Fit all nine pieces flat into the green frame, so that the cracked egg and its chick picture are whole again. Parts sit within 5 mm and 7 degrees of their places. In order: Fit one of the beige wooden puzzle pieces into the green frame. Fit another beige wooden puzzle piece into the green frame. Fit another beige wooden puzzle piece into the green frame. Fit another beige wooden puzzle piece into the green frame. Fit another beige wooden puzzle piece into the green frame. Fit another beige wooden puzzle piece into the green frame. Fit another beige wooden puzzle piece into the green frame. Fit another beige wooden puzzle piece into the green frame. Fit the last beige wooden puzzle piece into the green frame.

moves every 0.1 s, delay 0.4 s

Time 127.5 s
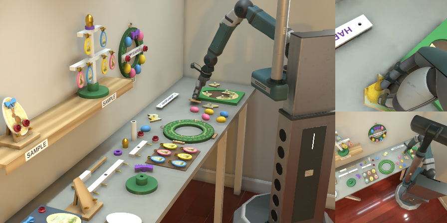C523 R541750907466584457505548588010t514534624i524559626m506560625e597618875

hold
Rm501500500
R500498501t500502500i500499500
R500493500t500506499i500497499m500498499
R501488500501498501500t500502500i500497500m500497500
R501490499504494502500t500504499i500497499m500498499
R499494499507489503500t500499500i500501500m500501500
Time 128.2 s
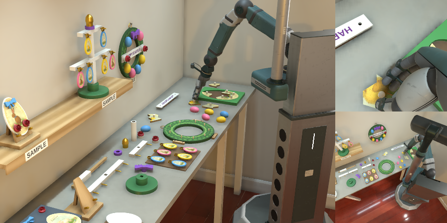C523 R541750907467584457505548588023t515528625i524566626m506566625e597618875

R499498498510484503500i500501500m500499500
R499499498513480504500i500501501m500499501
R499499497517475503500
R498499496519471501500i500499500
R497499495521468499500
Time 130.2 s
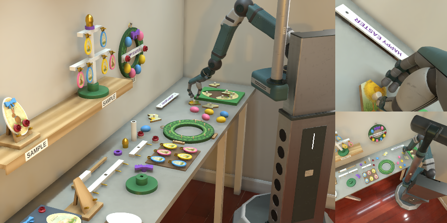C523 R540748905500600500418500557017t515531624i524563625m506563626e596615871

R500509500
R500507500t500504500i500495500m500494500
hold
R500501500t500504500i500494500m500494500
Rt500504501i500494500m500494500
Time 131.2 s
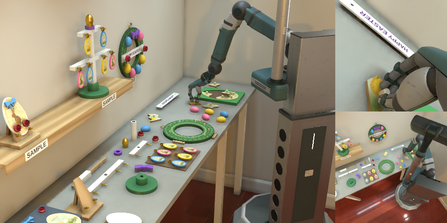C523 R540754905500600501417500556007t515535624i524557626m507556626e594620872

R500492500
R501483500
R506474503500501500500t501505499
R514470508500503500500
R529478517499507500500
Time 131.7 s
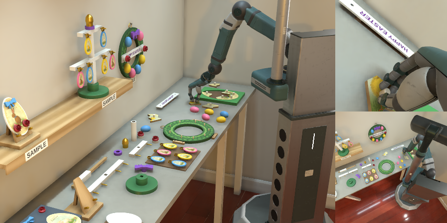C523 R540754904500600501417500556004t515536624i524555625m507555625e594620872

R544490525499512500500
R551497529498514501500
R551499530499514501500
R548500528499514501500
R544500525499513500500
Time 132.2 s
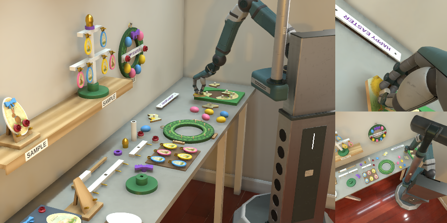C523 R549742909500600500421500562004t515536624i524555625m507555625e601610871

R539501523499511500500
R534501520500509500500
R527505516500508500500
R521508512500506500500
R512511507500503500500
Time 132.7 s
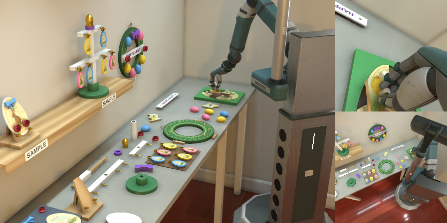C523 R573742923498600498439500579004t515536624i524555625m507555625e613606880

R505511503
R501507501
hold
hold
hold
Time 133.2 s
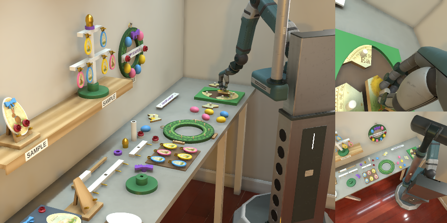C523 R583745928497600498448500585004t515536624i524555625m507555625e618608885

R500503502501500500500
R500506504
R500507503
R500507501
R500506500
R500505500
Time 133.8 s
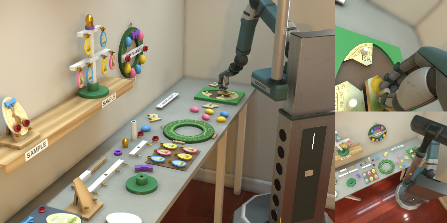C523 R583747929497600498447500585004t515536624i524555625m507555625e617610887

R503504499
R505502498
R506500497501500500500
R506500497
R504501498
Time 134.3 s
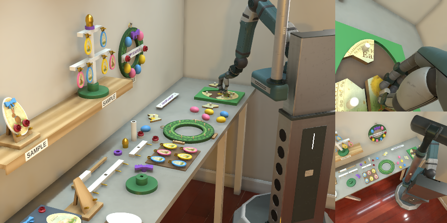C523 R583750930497600499447500585004t515536624i524555625m507555625e616613889

R502502500
hold
hold
hold
hold
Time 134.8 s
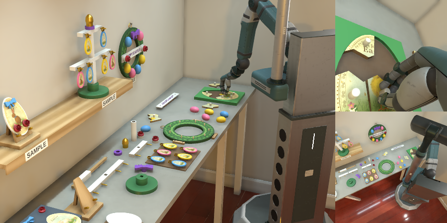C523 R586751929497600500448499585004t515536624i525555625m507555625e617613889

Rt501503499i499498499m500499499
Rt500499500i500499500m500499500
Rt500498500i500502500m500502500
Rt500496500i500504500m500504500
Rt500494500i500508500m500509500
Rt500496500
Rt500498500i499504500m500504500
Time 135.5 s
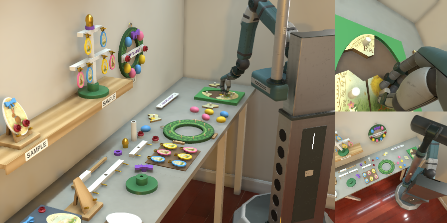C523 R586752929497600500448499585005t516535624i525556626m507555625e617614889

hold
hold
hold
R500498500
R500495500
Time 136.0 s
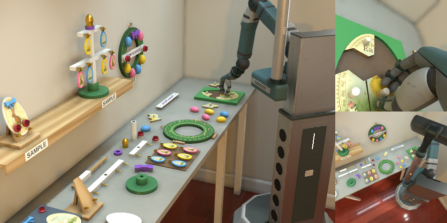C523 R586752929497600500448499585018t516530624i524564626m507563625e617614889

R500492500
R500489500
R500485500
R500483500
R499482505501500501500
R498483513503501502500
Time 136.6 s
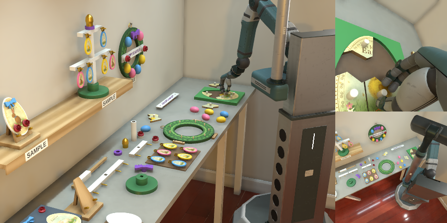C523 R586749929497600500448499585018t516530624i524564625m507563625e617612889

R497487520507502504500
R497494524512502507500
R497500526517502510500
R496502529521502512500
R495502536519502511500
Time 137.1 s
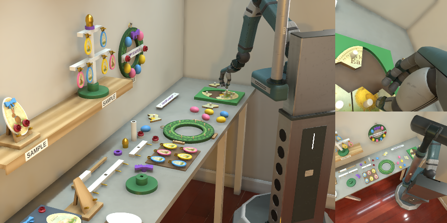C523 R585740932495600503449495586018t516530624i524564625m507563625e620606885

R492501546514503507500
R491501552503503500500
R490499550490502493500
R491497544482502489500
R492496537480502488500
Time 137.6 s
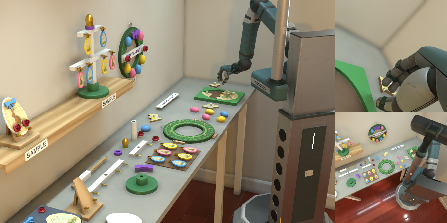C523 R582740950479592533455461581018t516530624i524564626m507563625e619615892

R494499532482501490500
R495502529486501492500
R496508522491501495500
R498515514495500497500
R500518506
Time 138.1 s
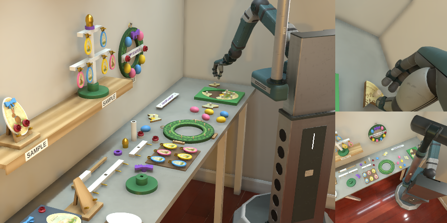C523 R578740972493599512455486588018t516530624i524564626m507563625e621620896

R500516502500500500500
R500510501
hold
hold
hold
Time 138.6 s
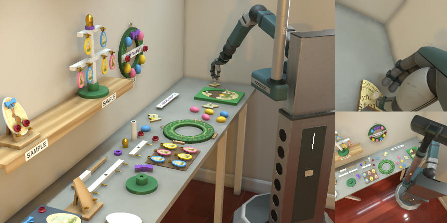C523 R576746980500600500455501589018t516530624i524564626m507563625e621630901

R499504500501499500500
R498509500
R499512500500499499500
R500511500500499499500
R500508500
R500506500
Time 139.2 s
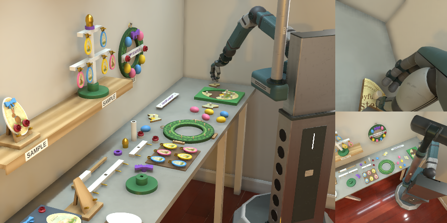C523 R576748980500600500454500589018t516530624i524564626m507563625e620632902

R500504500
hold
hold
Rt499505500i500495500m500495500
hold
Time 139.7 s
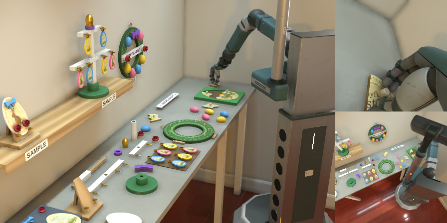C523 R576753980501600501453500588018t516530624i524564626m507563625e619636903

Rt500505500i500494500m500495500
Rt500505500i500494500m500495500
Rt500505500i500494500m500495500
Rt500499500m500495500
Rt500503499i499498499m499499499
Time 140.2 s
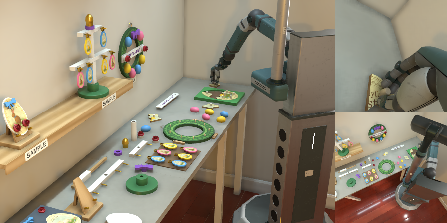C523 R576754980501600501453500588010t515534624i524560626m507559625e619637903

Rt501507497i499498498m499499498
R500499500
R500493500t501508498i500496499m500498499
R500485499t500506499m500497500
R499477497
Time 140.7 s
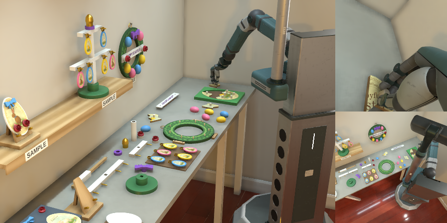C523 R576754980501600501453500588005t515535625i524555626m506555625e619637903

R497473491500499500500m500496499
R493478477500498501500
R490486463499497501500
R488494455499496501500
R487498454499496501500
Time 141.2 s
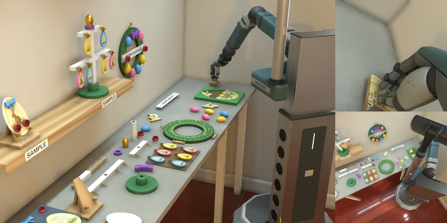C523 R576748980501600501453500588003t515537624i525555626m506556626e620632901

R488500457498496501500
R489500462498496501500
R490501467499497501500
R490502471499497501500
R493506477499497500500
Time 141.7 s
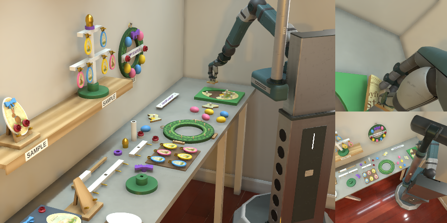C523 R571742962499600500448499586003t515537625i525555626m506555626e617619893

R495509484
R497511491
R498510496
R499506499500500500500
hold
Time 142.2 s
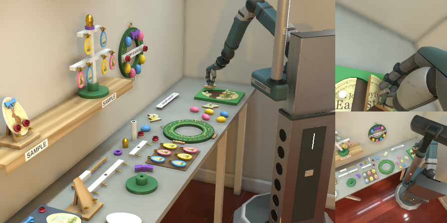C523 R566743945498600499443500582003t515537625i525555626m506555626e614615888

R500500500
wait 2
R499503501503498501500
R499506502506497501500
R500507501
R500507501502499501500
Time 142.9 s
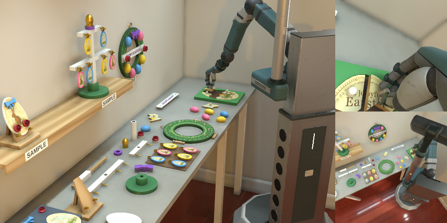C523 R565747943498600498443500582003t515537625i525555626m506555626e612617888

R500506500
R499506500500500500500
R497504500
R495502501
R496501501t502506498i498496498
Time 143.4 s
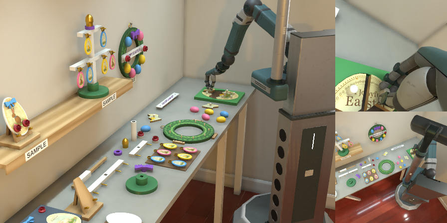C523 R565749944496600504440495580003t515537625i525555626m506555626e611619889

R499502500
hold
hold
R500500500500500500500
hold
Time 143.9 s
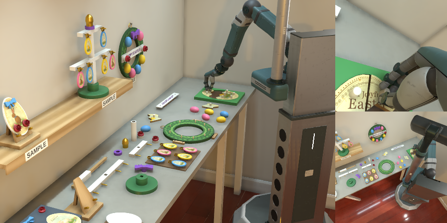C523 R563751944496600503440495580003t515537625i524555626m506555626e610621890

Rt501504499i499497499m500498499
Rt500501500i500499500m500499500
Rt500499500i500501500m500501500
Rt500497500i500503500m500503500
Rt500495500i500505500m500505500
Rt500493500i500507500m500509500
Rt500496500m500506500
Rt500499500i500503500
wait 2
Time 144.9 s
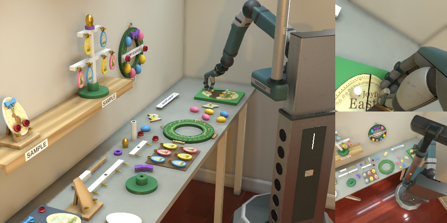C523 R563752944496600503440495580009t515534624i524558626m506558626e610622890

Rm500499500
R500497500
R500493500
R500490500
R500488500
R500485500
R500482498
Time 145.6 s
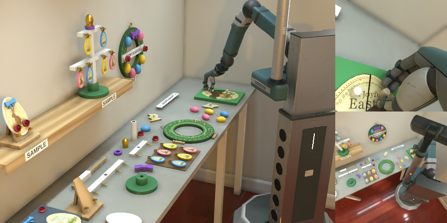C523 R563751944496600503440495580018t515531625i524564626m506563626e610621890

R501482489502499502500
R501484480505498504500
R501491474509497507500
R501497470513496510500
R501502465516495514500
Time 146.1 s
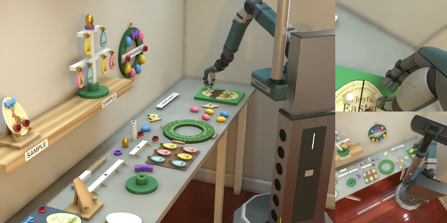C523 R563744944496600503440495580018t515531625i524564626m506563626e612616887

R502503460517495515500
R501502452513493511500
R500501446505491505500
R498500450495491495500
R496500458488492486500
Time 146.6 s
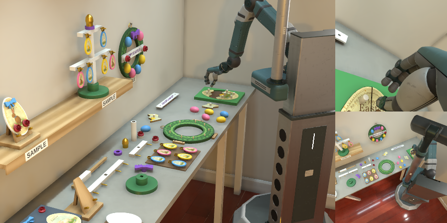C523 R563740931480596521438471573018t515531625i524564626m506563626e610612883

R495499466485493482500
R496499470485494481500
R496501473487494484500
R497504476491495488500
R497511482495496493500
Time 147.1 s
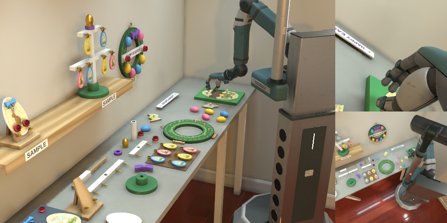C523 R563740907476595521429468563018t515531625i524564626m506563626e604611876

R498517489
R499518495
R500514498
R500507499500500500500
hold
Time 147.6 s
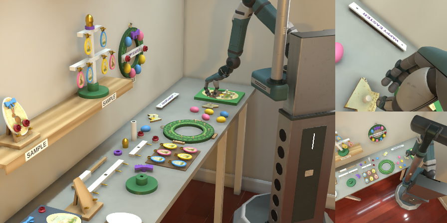C523 R562742893499600501419499558018t515531625i524564626m506563626e604604867

R500500500
hold
R500501500
R500505501
R500509502
R500511502
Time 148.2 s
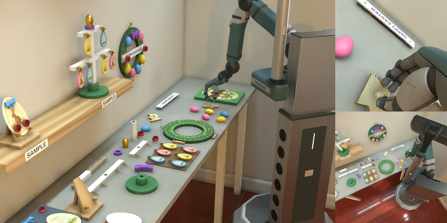C523 R562748892500600500418500558018t515531625i524564626m506563626e601609869

R499510501
R500508501
R500506500t500506500i500494500m500494500
R500504500
Ri500494500m500494500
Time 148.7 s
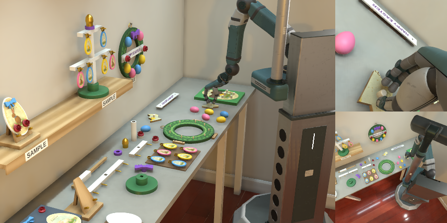C523 R562751892500600500418500558018t515531625i524564626m506563626e599611870

Rt500505500i500493500m500494500
Rt500501500i500494500m500496500
Rt500502499i500497499m500498499
Rt500506498i499498498m500498498
Rt501508497m500498498
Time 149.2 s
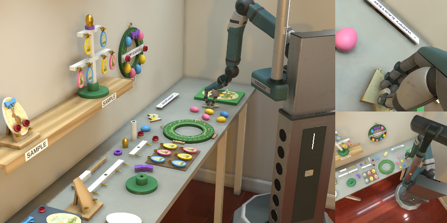C523 R562754892500600500418500558007t515536625i524558626m506557626e598614871

R501499500
R501492500t500506498i499497499
R500485500t500505499
R499476500501499500500
R498472500502496499500
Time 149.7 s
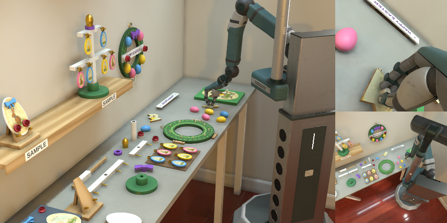C523 R562754892500600500418500558004t515536624i524555625m507555626e598614871

R497477500504491496500
R496486500507486494500
R493492500509481491500
R492494500511476489500
R492494500511474487500
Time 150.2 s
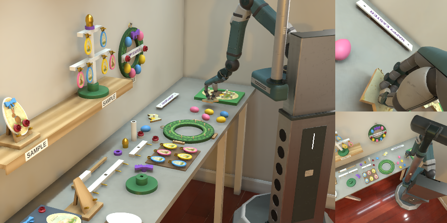C523 R562744892501600502416500555004t515537624i524556625m507556625e602606868

R492494501510474487500
R492496500507478488500
R494500500505482490500
R496507500503488493500
R498514500501493496500
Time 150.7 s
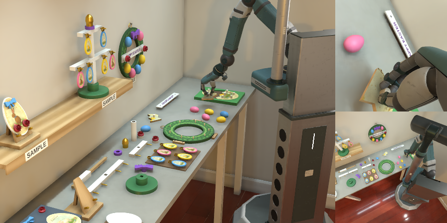C523 R559739893515596523402511519004t515537624i524556625m507556625e604602864

R499515500500497498500
R500513500
R500507500
R500502500
hold
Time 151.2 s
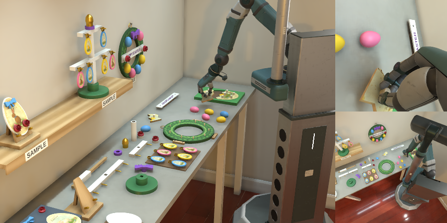C523 R557743894521591535403524496004t515537624i524556625m507556625e601604863

hold
R500504500500499500500
R500508500
R500510500500499500500
R500508500500499499500
R500506500
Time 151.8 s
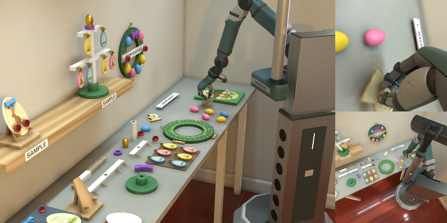C523 R557745894521591535403524496004t515537624i524556625m507556625e600606864

R500505500500499500500t500504499i499498499
Rt500501500i500499500m500499500
Rt500499500i500501500m500501500
Rt500497500i500503500m500503500
Rt500495500i500505500m500505500
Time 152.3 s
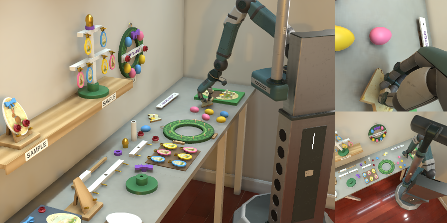C523 R556749894522591535403525495004t515537624i524556625m507556625e597610865

R500500500500500500500t500491500i500510500m500510500
Rt500494500i500507500m500508500
Rm500505500
Rm500501500
hold
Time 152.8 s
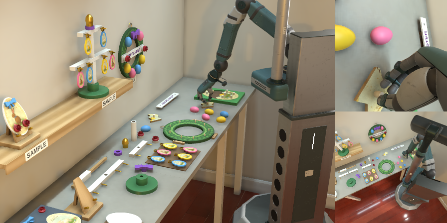C523 R556750894522591536403525494012t515533625i524560626m507560626e597610866

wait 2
R500498500t500502500i500499500m500499500
R500493500t500506499i499497500m500497499
R500489500500501501500t500502500i500499500m500499500
R501490500499505503500t500505499i499498499m500497499
R501494501497510506500t500499500i500499500m500499500
R501498502496515508500
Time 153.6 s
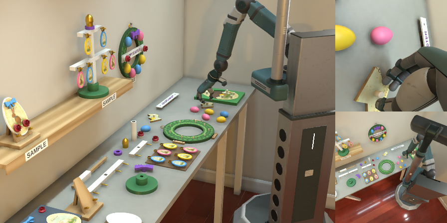C523 R556750894522591536403525494023t515528625i524566625m507566626e597610866

R502499503494518510500
R503500503493522512500
R504500503491525513500
R504500503490524512500
R503500503490522511500
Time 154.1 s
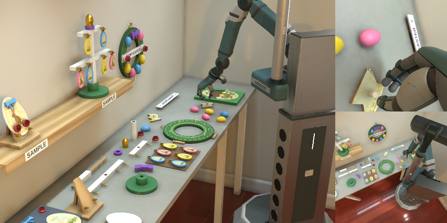C523 R556746894519593531402519504016t515532624i523563625m507563625e599607865

R502500503491518508500
R502501503493514506500
R501503502495509504500
R501506501497505502500
hold
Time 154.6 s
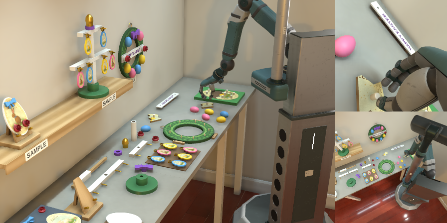C523 R557746895506599508411501545017t515531624i524563626m507563625e601608868

hold
hold
R500505500501499500500
R501510500501498499500
R501511501501498499500
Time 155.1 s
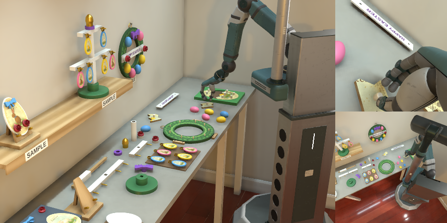C523 R558748895500600500419500558017t515531624i524563626m507563625e600610869

R500510501
R500509500
R500507500
hold
R500501500
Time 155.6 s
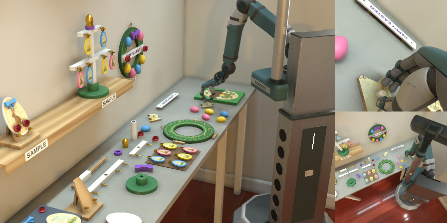C523 R558750895501600501418500557017t515531624i524563626m507563625e599612871

Rt500504500i500495500m500495500
hold
Rt500504500i500494500m500495500
Rt500504500i500494500m500495500
Rt500504500i500494500m500495500
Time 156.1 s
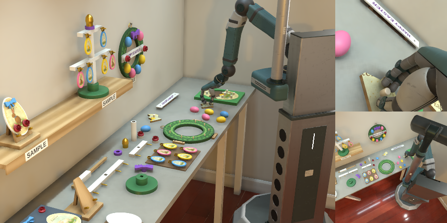C523 R558754895501600501417500556017t515531624i524563626m507563625e597615872

Rt500502500i500494499m500495500
Rt500503499i499498499m500499499
Rt501506498i499498499m499499499
R501499500i499499499
R500493500m500498499
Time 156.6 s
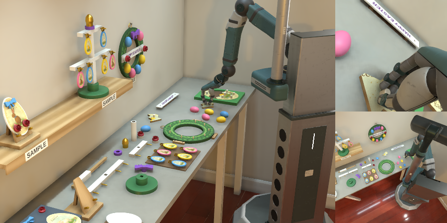C523 R558754895501600501417500556006t515535625i524555626m507556626e597615872

R500485501t500504499
R502476503t500503499
R504472508500502500500
R509478521499506501500
R515487536499511501500m500499499
